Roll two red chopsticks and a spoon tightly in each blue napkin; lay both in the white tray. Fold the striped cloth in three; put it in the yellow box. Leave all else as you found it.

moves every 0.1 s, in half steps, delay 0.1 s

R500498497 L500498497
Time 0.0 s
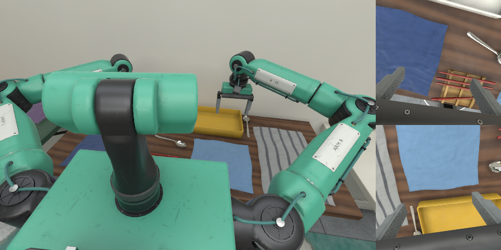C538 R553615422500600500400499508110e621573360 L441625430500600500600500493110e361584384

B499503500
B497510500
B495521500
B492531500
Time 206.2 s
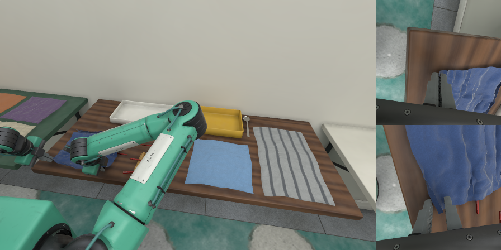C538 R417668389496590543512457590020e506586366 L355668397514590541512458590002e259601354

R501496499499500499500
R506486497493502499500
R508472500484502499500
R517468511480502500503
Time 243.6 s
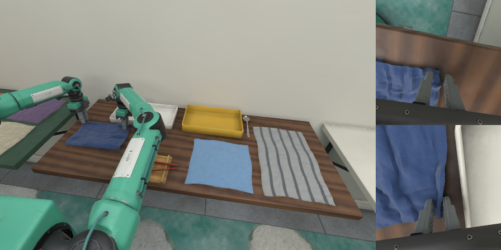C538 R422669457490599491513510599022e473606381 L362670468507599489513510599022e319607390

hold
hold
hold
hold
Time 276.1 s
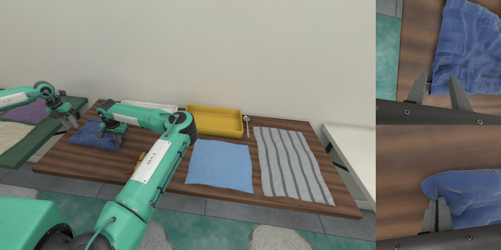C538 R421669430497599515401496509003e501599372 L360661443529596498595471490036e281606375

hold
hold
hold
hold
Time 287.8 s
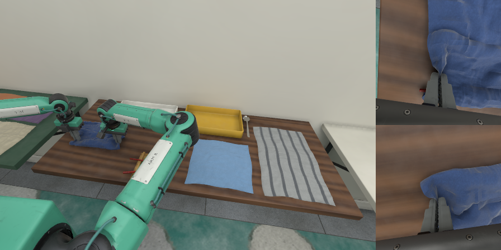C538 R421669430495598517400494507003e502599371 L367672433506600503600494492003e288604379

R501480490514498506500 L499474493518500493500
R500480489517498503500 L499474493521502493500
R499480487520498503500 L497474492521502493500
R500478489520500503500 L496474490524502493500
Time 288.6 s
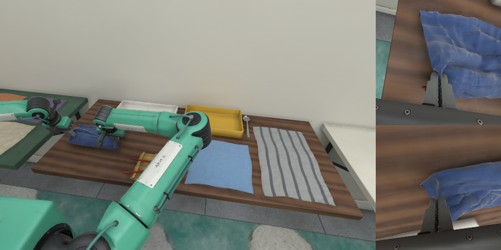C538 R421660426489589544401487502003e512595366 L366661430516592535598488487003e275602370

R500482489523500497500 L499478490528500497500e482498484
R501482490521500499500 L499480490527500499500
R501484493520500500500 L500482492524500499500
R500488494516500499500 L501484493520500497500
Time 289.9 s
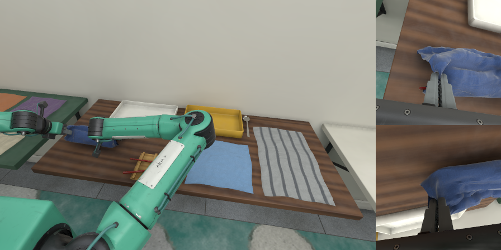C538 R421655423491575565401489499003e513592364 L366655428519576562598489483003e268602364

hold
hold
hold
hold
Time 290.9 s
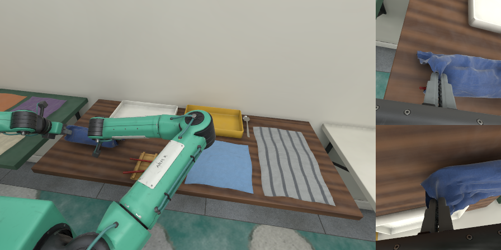C538 R421654423491576565401489499003e513592364 L365654428519576562598489483003e268602364

R500456489 L499456490
R500452486 L500452486
R500452483 L501452482
R499454479497500500500 L500454477497500500500
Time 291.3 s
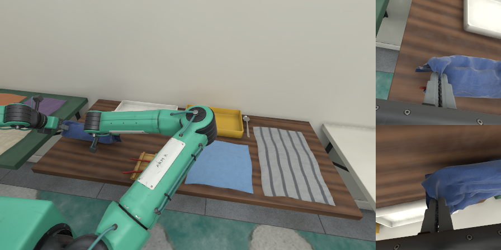C538 R421645421491575565401489499003e514587362 L365645426519576562598489483003e267598362

R500458472494500500500 L497458472493500501500
R499460467492500500500 L497462469490500501500
R499468467490500501500 L499466467490500501500e497476492
R499476470490500501500 L499476470490500501500
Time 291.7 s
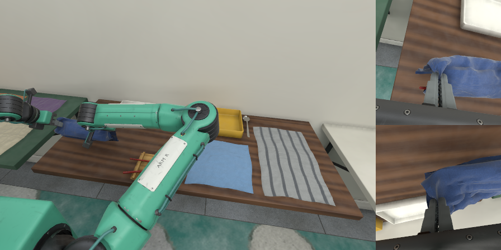C538 R420636415491579561401489500003e515582359 L365636420519579558598489484003e266594360

R499486482 L500486483
R500494494
L500498497
hold
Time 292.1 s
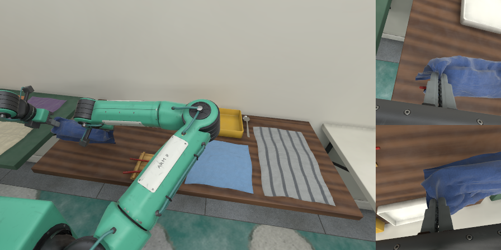C538 R420634412491581558401488500003e515580358 L365634417519581555598488484003e266591359

hold
hold
hold
hold
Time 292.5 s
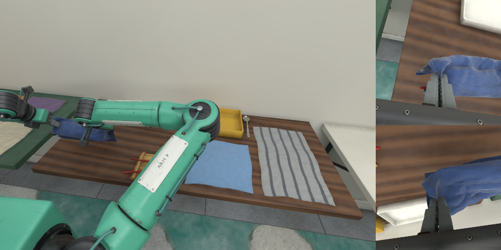C538 R420634412491581558401488500003e515580358 L365634417519581555598488484003e266591359

L501498499
hold
hold
hold
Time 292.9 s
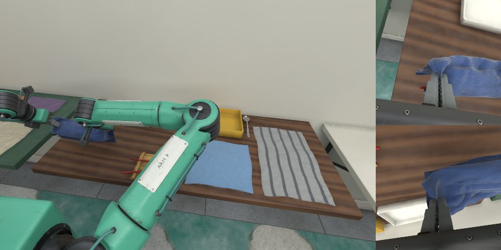C538 R420634412491581558401488500003e515580358 L365634417519581555598488484003e266591359

hold
hold
hold
hold
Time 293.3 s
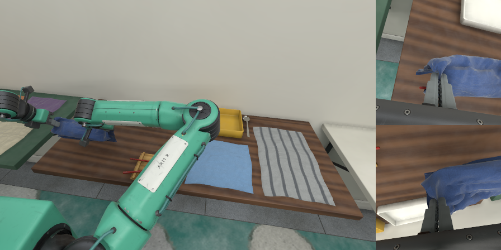C538 R420634412491581558401488500003e515580358 L365634417519581555598488484003e266591359

hold
hold
hold
hold
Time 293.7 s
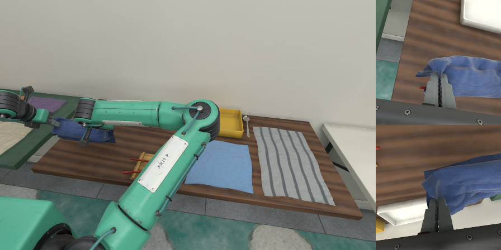C538 R420634412491581558401488500003e515580358 L365634417519581555598488484003e266591359

hold
R500502497492500500500 L501500499493500501500
R500504497484500501500 L501502499484500501500
R501506499480500503500 L501504499479500501500
R501506499477500503500 L500506497479500501500
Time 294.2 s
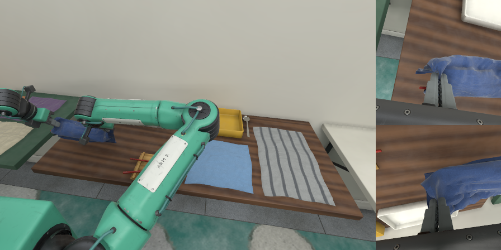C538 R420634412490584553401488501003e515580358 L365635417518584550598488485003e267591360

R501508499476500501500 L500508497477500503500
R501508499476500501500 L500508500475500503500
R501510499475500503500 L500510500475500503500
R501512499473500501500e487510513 L501512499475500503500
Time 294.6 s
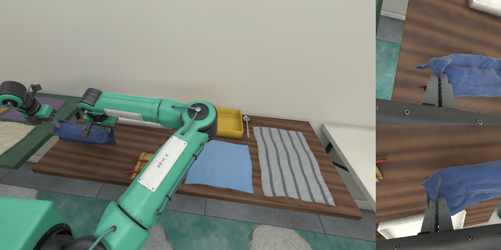C538 R420637412489592537401487503003e514582360 L365637417517592534598487487003e270591363

R500514500473500501500 L501514499472500503500
R500514500472500503500 L501514501472500503500
R501516504469500503500 L501516504469500503500e530504524
R501518510467500501500 L503518508467500504500e537502528
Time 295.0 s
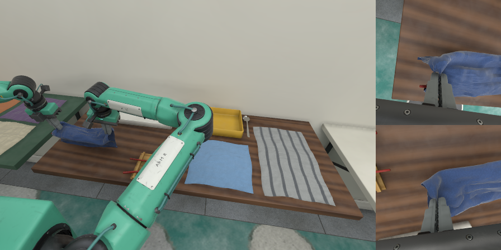C538 R420640413487598517401486506003e511585363 L365640417515598514599486490003e274592367

R503520514467500501500 L501518516469500506500
R501522518467500501500 L500520520470500504500
R501522521475500500500 L503520523476500504500
R503520525482500499500 L503520525482500504500
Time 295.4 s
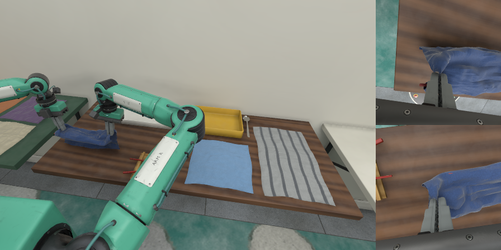C538 R420645416486599491401487509003e505591368 L365645421512599489599487493003e282593373

R504518527487500499500 L503518528487500504500
R503516531490500499500 L504518533490500504500
R504516535493500499500 L504516535494500503500
R504516535 L504516535497500503500
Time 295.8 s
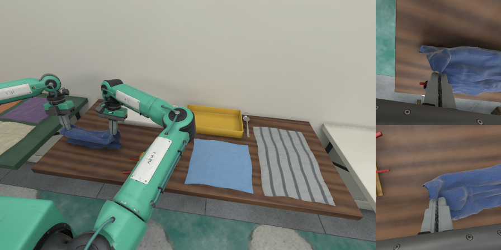C538 R421650423487597479401489511003e499596373 L366650428510597477599489495003e290597379

R504514533 L504512533
R503512531 L504510530
R504510530 L503510528503500500500
R503510528504500499500e473502510 L503510528504500499500
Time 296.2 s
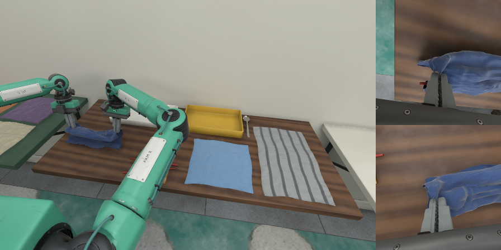C538 R422653431487597478401489511003e493599375 L366653435508597475599490495003e297599382

R503508525 L501508527506500500500e520504509
R501504521506500500500 L503504523506502500500e518502507
R503502511 L503500511e514502506
Le508502503
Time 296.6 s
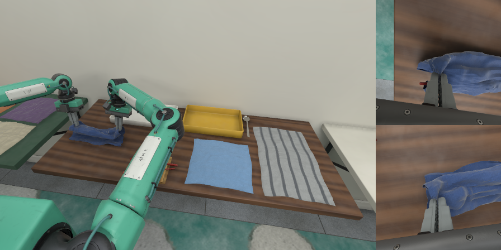C538 R422655437488597480401489510003e489599376 L367655442509597478599490494003e300600384

hold
hold
hold
hold
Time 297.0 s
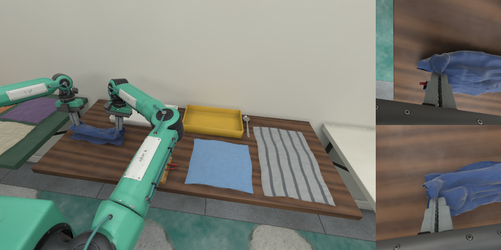C538 R422656438488597481401489510003e489599376 L367656442509597479599490494003e300599384

R501504504497500500500 L500504506497500500500
R501508513 L501512513
R503514517497500500500 L503516517496500501500
R503516517496500501500 L503516517496500501500
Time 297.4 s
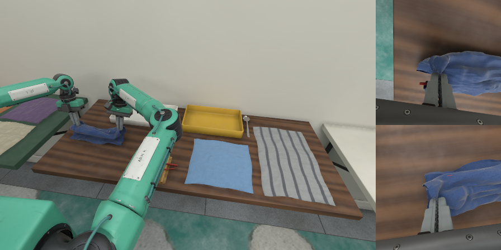C538 R422657439488597480401489511003e488600377 L367657444509597477599489494003e302601385

R503516517497500500500 L504518518
R501518518 L503520520
R501522518500498497500 L501522518501500501500
R503524520 L501524518501500504500
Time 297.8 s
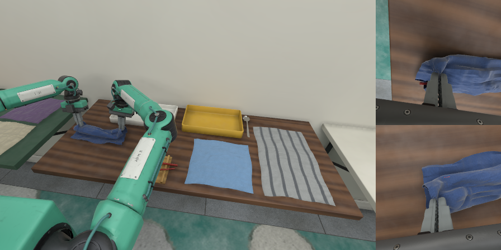C538 R423661444487597478401490511003e483604379 L367662448508596475599490494003e307604387

R501522521503500497500 L503522520
R504520521503500497500 L504520521503500503500
R501516521504500496500 L503516523507502501500
R503512523507500496500 L501512524510502501500
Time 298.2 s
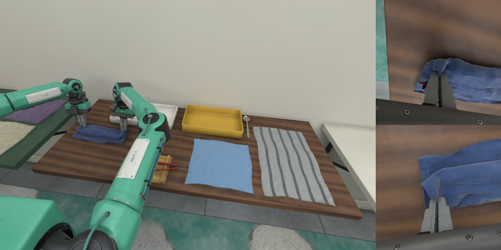C538 R423666449490597478401492510003e477607380 L368667453506597476600492494003e313606389

R501506524510500499500 L504506524508500500500
R504504524510500499500 L504504524508500500500
R504502521508500500500 L503500523508500500500
R501500518508500500500 L501500518508500500500
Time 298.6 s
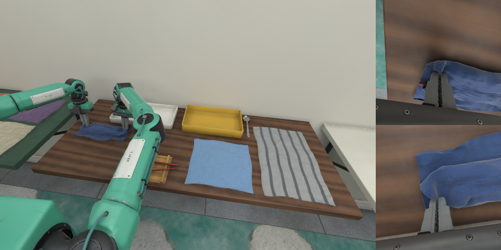C538 R424669455492598484401493510003e472608381 L368670459506598482599493493003e317608389

R501498510 L501498510
hold
hold
hold
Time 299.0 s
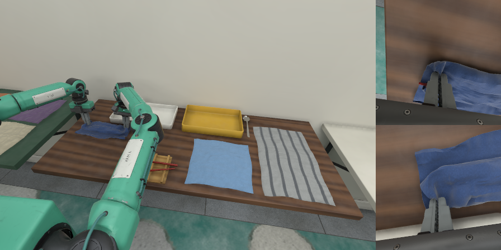C538 R424669458492599487401493509003e471608381 L368670462506599485599493493003e318608390

hold
R501490496506500500500 L499490496507500499500
R500480492511500500500 L499484493511498497500
R500476486514500500500 L500480489513498496500
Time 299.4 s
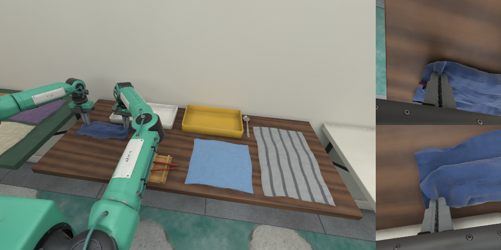C538 R424668458492599489401493509003e473608381 L368669462506599487599493492003e316607389

R500476483516500501500 L501480487514500497500
R500480483517500503500 L500482489517500497500
R500480480518500501500 L500484486518500496500
R499480476520500500500 L499484482520500494500
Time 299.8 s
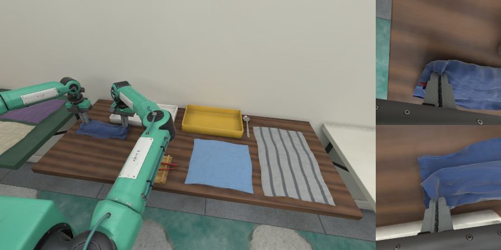C538 R424664455491600501401491508003e483602378 L368665460508600499599492492003e307604387

R497480472523500500500 L497486480521500496500e458484483
R497486469523500500500 L499488479523500497500
R500490469523500500500 L500492477523500497500
R500500469524498499500 L497500475523500497500
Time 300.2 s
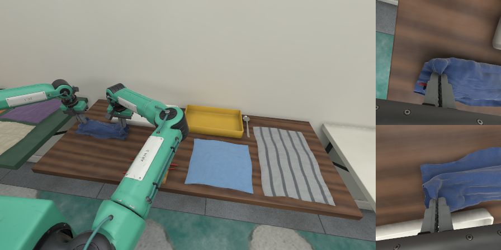C538 R423660449492598518401490507003e494597374 L368663457511598516599490491003e296600382

R497504469524498499500 L499502473523500497500
R497508469520500500500e520488489 L499504473520502497500
R499512470517500500500 L499508473517502497500
R499514476513500499500 L499512479514500500500
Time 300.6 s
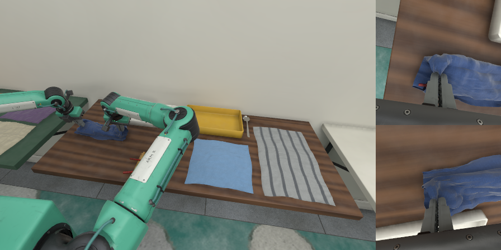C538 R422661443492594535401490504003e502593370 L368663451513594532599490488003e287599377

R499518479508500497500 L499514482510498501500
R500520483506502497500 L500514483507498501500
R500520486506502497500 L500516486504500501500
R500520489 L500516489
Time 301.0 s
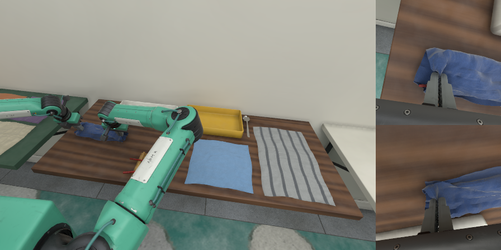C538 R422665438494591542400491504003e504593369 L367667447513591540599491488003e283600375

R500518492 L500514492501500501500
L499508496
L500502497
hold
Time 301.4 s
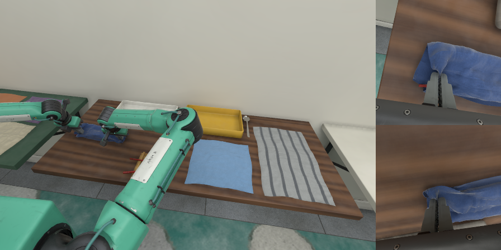C538 R422669437495590543400492505003e504594370 L367670446512590541599492488003e283601375

hold
hold
hold
hold
